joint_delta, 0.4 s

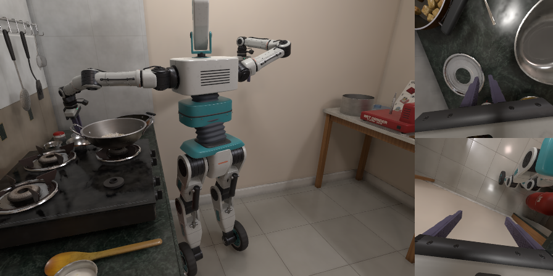R joints 28 114 -11 116 117 -97 20, 294 -442 296, 0 0 -100, 0 100 0, 128. L joints 98 70 -121 55 -63 61 -134, 501 610 64, 24 -9 -97, -90 36 -26, 28. Torso joints 388. Base. Camera -1088 651 545, 80 -47 -36, -51 -86 -2

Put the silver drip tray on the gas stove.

R501500499500500500500500 L411454517438554454462500 B500500500
